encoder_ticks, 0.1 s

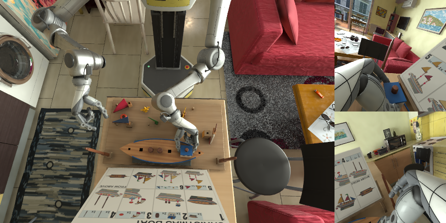R joints 44 60 -44 113 27 -60 122, 752 -256 1122, 49 59 -64, 77 -64 -1, 29, tips 14 20 134, 17 82 135, 7 47 80, -11 43 71. L joints 55 7 -47 62 -17 -93 155, 839 94 1012, 82 -2 -58, -2 -100 1, 25, tips 14 -20 134, 16 -75 135, 7 -47 72, -11 -44 64. Torso joints 782. Base. Camera 931 9 1767, -33 0 -94, -2 100 0
2554,2736,1551,3334,2350,1363,3441,29,14,20,134,17,82,135,7,47,80,-11,43,71,2675,2133,1511,2752,1854,987,3815,25,14,-20,134,16,-75,135,7,-47,72,-11,-44,64,782,0,0,2048

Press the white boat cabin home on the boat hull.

2553,2736,1551,3334,2350,1364,3441,29,14,20,134,17,81,135,7,47,80,-11,44,71,2708,2119,1529,2719,1906,956,3755,10,18,-62,119,23,-33,116,7,-47,69,-11,-45,61,782,0,0,2048
